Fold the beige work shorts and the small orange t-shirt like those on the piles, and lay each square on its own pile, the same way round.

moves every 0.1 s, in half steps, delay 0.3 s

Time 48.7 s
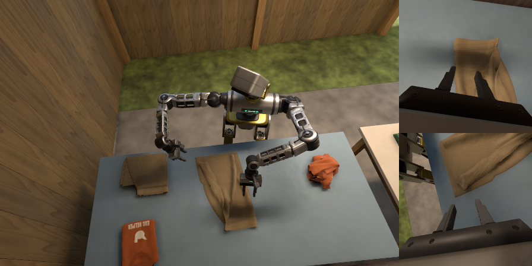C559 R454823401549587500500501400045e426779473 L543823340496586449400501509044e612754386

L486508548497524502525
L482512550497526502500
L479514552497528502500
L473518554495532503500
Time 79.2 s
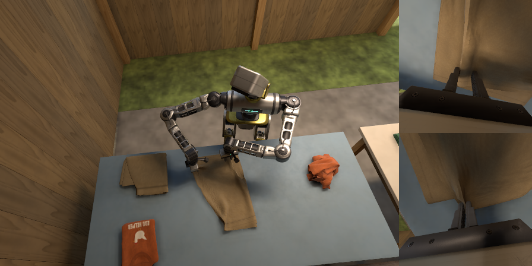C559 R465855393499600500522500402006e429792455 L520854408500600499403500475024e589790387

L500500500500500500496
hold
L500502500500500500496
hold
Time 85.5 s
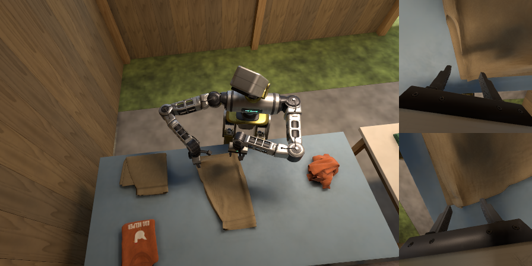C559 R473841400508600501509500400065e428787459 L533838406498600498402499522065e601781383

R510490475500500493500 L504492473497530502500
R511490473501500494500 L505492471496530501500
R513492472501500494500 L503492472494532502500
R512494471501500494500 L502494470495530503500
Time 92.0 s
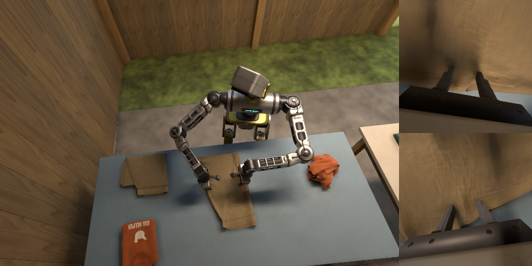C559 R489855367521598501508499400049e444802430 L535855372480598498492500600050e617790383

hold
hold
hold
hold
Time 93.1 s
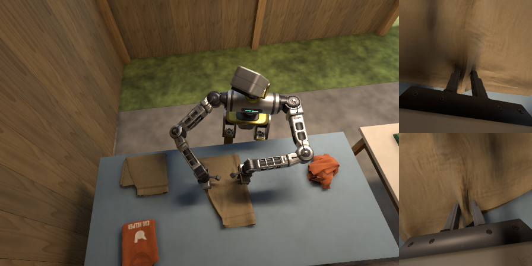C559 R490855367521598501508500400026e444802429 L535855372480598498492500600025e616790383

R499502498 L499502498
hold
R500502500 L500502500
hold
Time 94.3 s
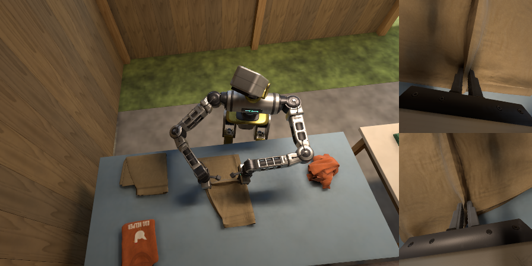C559 R490855366521598501508499400010e444802429 L535855372479598498492501600012e616790383

L498508501500500500495
R500510500
L501508502
hold
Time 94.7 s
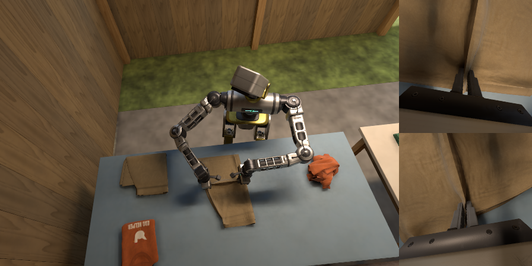C559 R490855366521598501508499400008e444802430 L534855372479598497491501600010e616790383

hold
R500500500 L500498500
R500488500 L500488500
R500476500 L500478500
R500468500 L500468500502500499500
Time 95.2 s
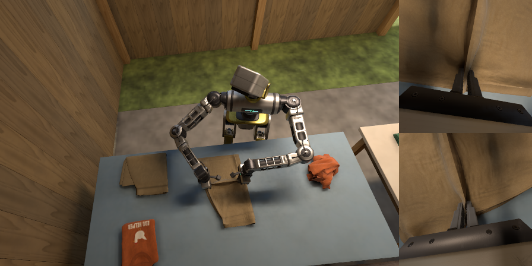C559 R490855366521598501508499400008e444802429 L534855372479598497491501600010e617790383

R499464498 L500464500
R499462498 L498462501
R502460499503500501500 L500460500
R502458499 L500458500
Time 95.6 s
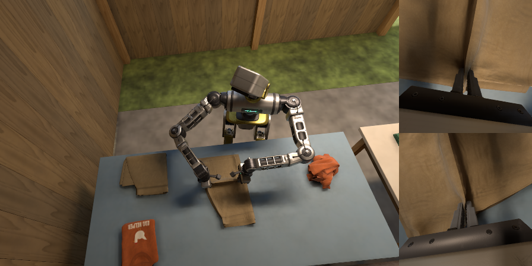C559 R490850366521598501508499400008e444800429 L535850372480598498491500600009e617788383

R500458500 L499458498503502501500
R500458500 L499458498
R500460500 L500460500500500500500
R500462500 L500462500
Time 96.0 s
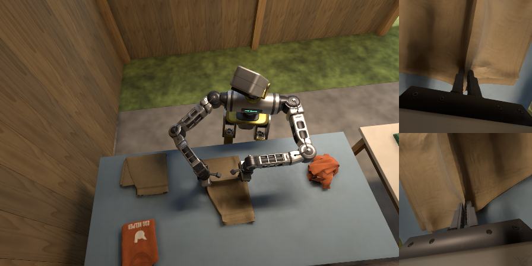C559 R490841366520598502508500400008e444797428 L534841372480598498491500600009e617784382

R500464500 L500466500
R500468500 L500468500
R500472500 L500472500
R500476500 L500476500
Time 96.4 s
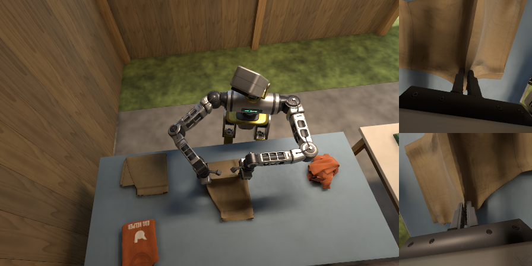C559 R490834366520598502508500400008e443793427 L534834372480598499492499600009e617779382

L500486500
hold
R500500500
hold
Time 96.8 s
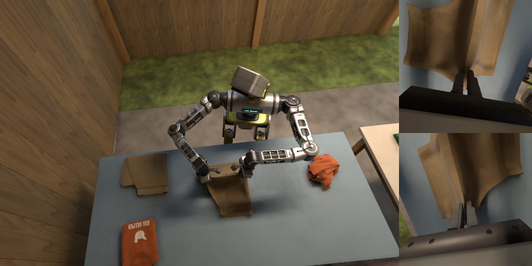C559 R490826366520598502508500400008e444791426 L534826372480598499492500600009e617776382

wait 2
R500486500 L500488500
R500472500 L500474500
R500462500 L500462500
R500460500 L500458500
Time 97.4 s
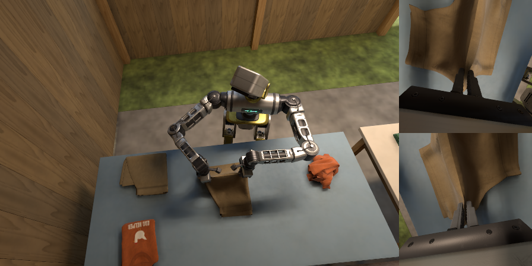C559 R490826366520598502508501400008e444791425 L534826372480598499492499600009e617776382

R500454500e502470492 L500454500
R500450500e500460493 L500450500
R500450500e499460496 L500448500
R500450500e499456496 L500450500
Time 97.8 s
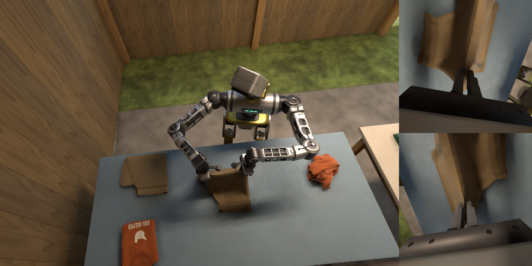C559 R490818366520598502508500400008e444788424 L534818371479598499492500600009e617772382

R500452500e499456498 L500452500e497488502
R500456500e500462500 L500456500e498474504
R500462500e503470498 L500462500
R500470500e501476502 L500470500
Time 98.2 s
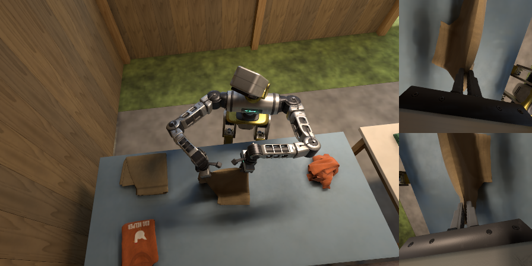C559 R490806366520598502508500400008e444779423 L534806371480598499492499600009e616767383

R500482500 L500482500
hold
hold
hold
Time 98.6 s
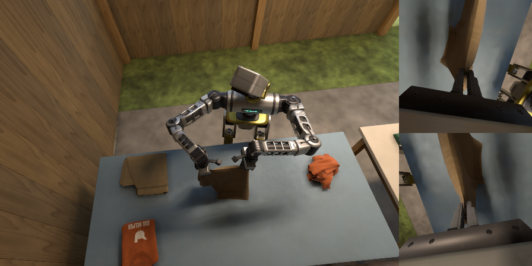C559 R490799366520598502508500400008e444771423 L534799371480598499492499600009e615762383

hold
hold
hold
R500498500 L500498500
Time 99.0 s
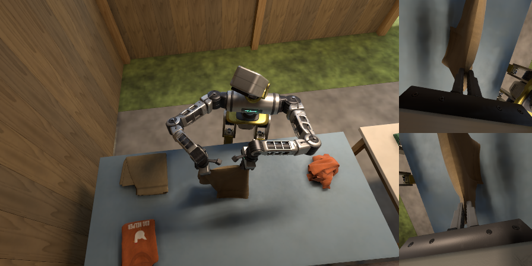C559 R490798366521598502508500400008e445771423 L534798371479598499492499600009e615762384

R500488500e498488501 L500488500e500488500
R500472500e498472501 L500472500e502472499
R500460500e498458501 L501460502e502460499
R500452500e498452501 L501452502e501452502
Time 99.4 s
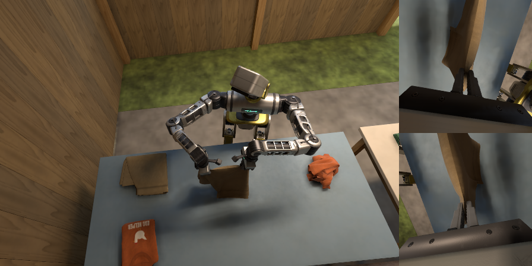C559 R490798366521598502508501400008e445771423 L534798371480598499492499600009e615762384

R500442500e502450499 L500442500e499448503
R500446500e502454499 L500446500e498452501
R500454500e500456500 L500454500e500456500
R500460500e498458501 L500458500e500458500
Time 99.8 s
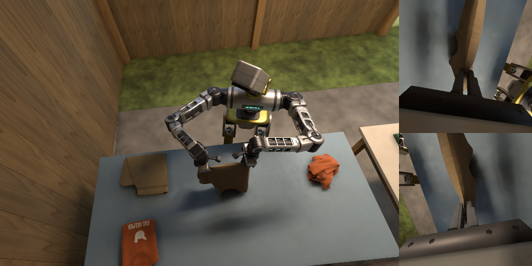C559 R490788366521598502508500400008e444762423 L534788371479598499492499600009e615754384

R500458500e498458501 L500458500e500458500
R498456501e498458501 L500458500e500458500
R498462501e497460502 L500462500e502460499
R500474500e497468502 L500474500e502468499
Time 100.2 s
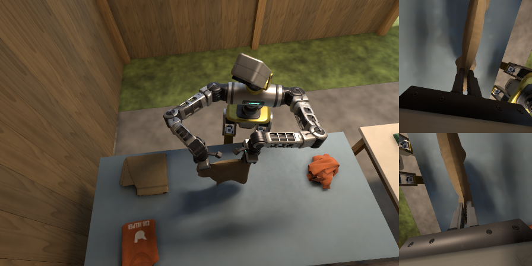C559 R490778366521598502508500400008e445752423 L534778371480598499492499600009e614743384

Re500486500
hold
hold
hold
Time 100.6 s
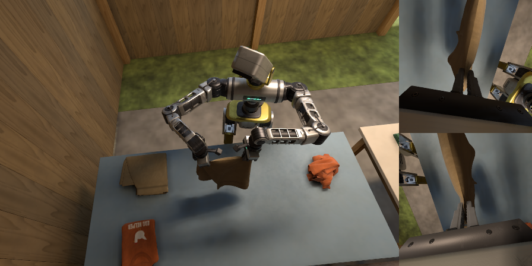C559 R490771366521598502508500400008e444744423 L534771371479598499492500600009e615735383

hold
hold
hold
hold
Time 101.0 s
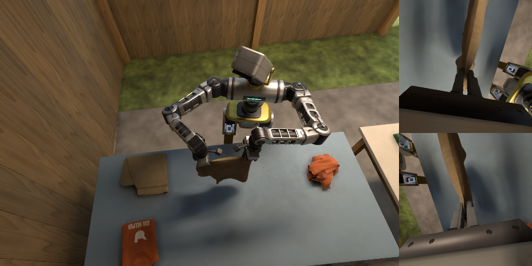C559 R490771366521598502508500400008e445744423 L534771371479598499492499600009e615735383

hold
hold
hold
hold
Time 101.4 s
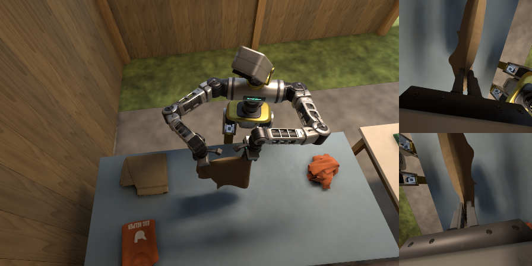C559 R490771366521598502508500400008e445744423 L534771371480598499492499600009e615735383

hold
hold
hold
hold
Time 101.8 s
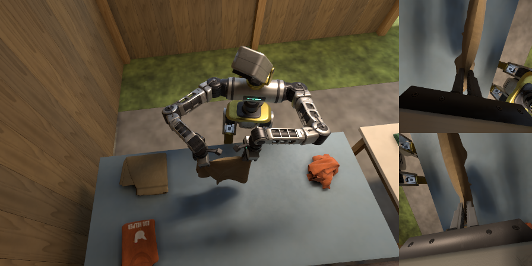C559 R490771366521598502508500400008e445744423 L534771371480598499492499600009e615735383

hold
hold
hold
hold
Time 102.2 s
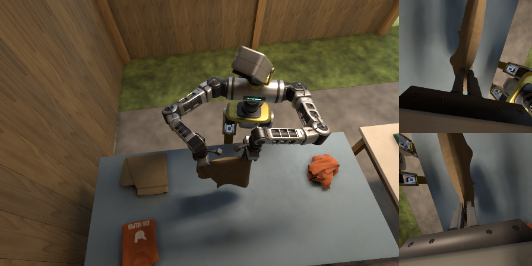C559 R490771366521598502508500400008e445744423 L534771371480598499492499600009e615735383

hold
hold
hold
hold
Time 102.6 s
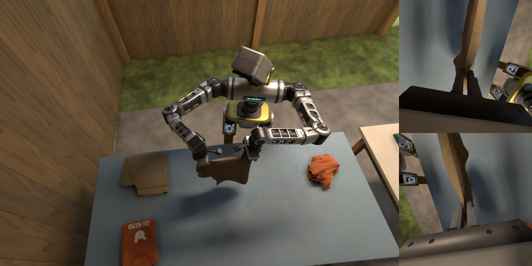C559 R490771366521598502508500400008e445744423 L534771371480598499492499600009e615735383

hold
hold
hold
hold
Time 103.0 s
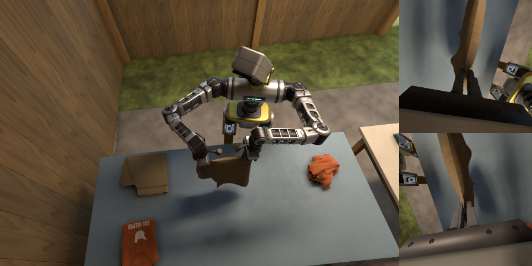C559 R490771366521598502508500400008e445744423 L534771371480598499492499600009e615735383

hold
hold
hold
hold
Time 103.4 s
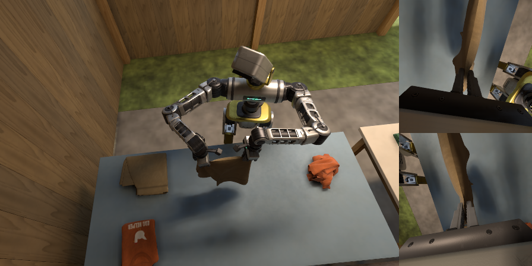C559 R490771366521598502508500400008e445744423 L534771371480598499492499600009e615735383

hold
hold
hold
hold
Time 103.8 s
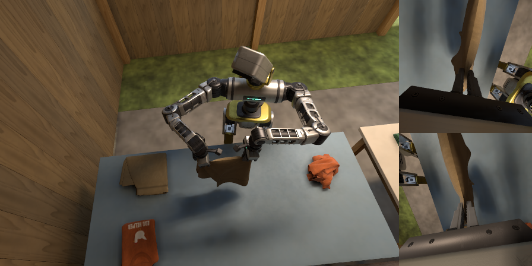C559 R490771366521598502508500400008e445744423 L534771371480598499492499600009e615735383

B494500492
B484500477
R497496507 L499496506 B472501460
B463502446
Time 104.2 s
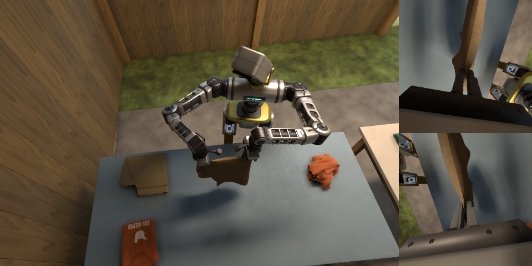C559 R490771366521598502508501400008e445744423 L534771371479598499492499600009e615735383

L499496506 B457502438
B455503436
B456503438
R500500500 B462502445
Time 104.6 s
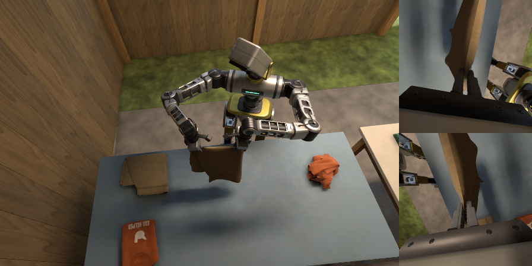C559 R480771385521598500497501400008e441744447 L525771385480598501503499600009e606735388

B471501457
R499502496 B482501473
B494500489
R503500493 L503502493 B501500495
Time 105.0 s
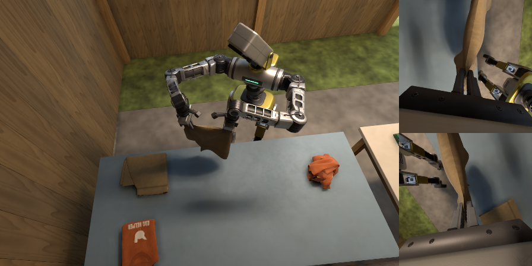C559 R468771424520598495477500403007e442744488 L512770415480598505524500597007e593735400

B502500490
L500500500500500500500 B501500479
B501500470
R498498504 L498498504 B502500462
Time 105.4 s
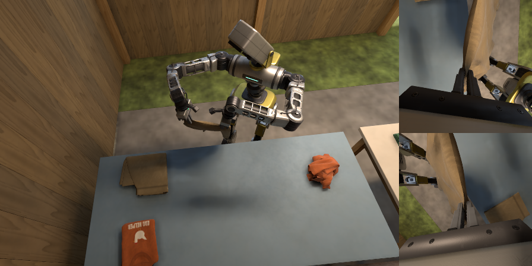C559 R466771429520598495473501404007e443744498 L509771419480598506527499596007e589735402

B502500454
B502500447
B502500442
B503499436
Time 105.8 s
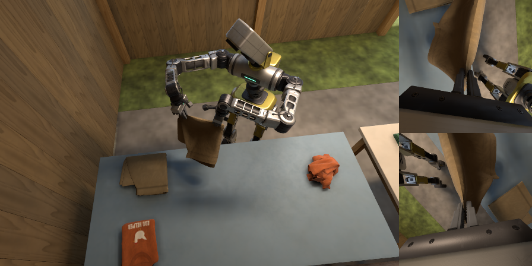C559 R458771440519598493463500407007e443744508 L500771425481598508537499593007e580735400

R500500500 B503499431
B503500427
R499500503500502500500 B503500424
R501498502 B504500421
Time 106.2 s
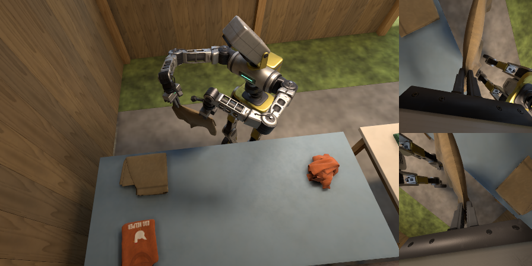C559 R446771461518598489447500415007e444744530 L485771438483598511553499585007e559735399

B504500420
B504500420
L501498502 B503500420
B503499421
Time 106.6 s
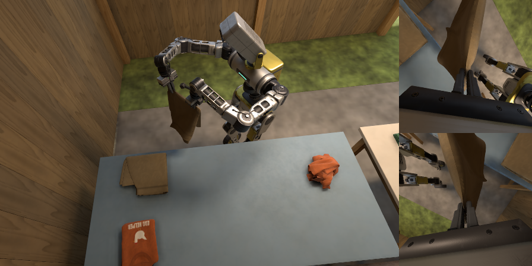C559 R437771490515598485428500431007e451744557 L469771458486598515572499569007e533735403

B503499423
B504500427
B503500431
B503500435
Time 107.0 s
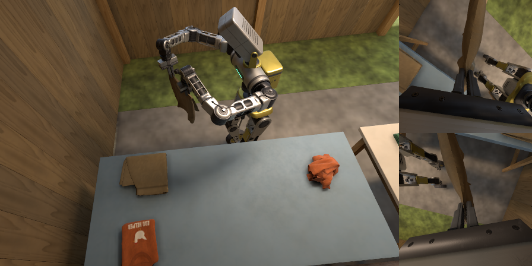C559 R435771517511598482414500448007e466744583 L460771480490598518585499552007e507735414

B503500441
B503500447
L501500497 B502500454
R501498497 B501500461
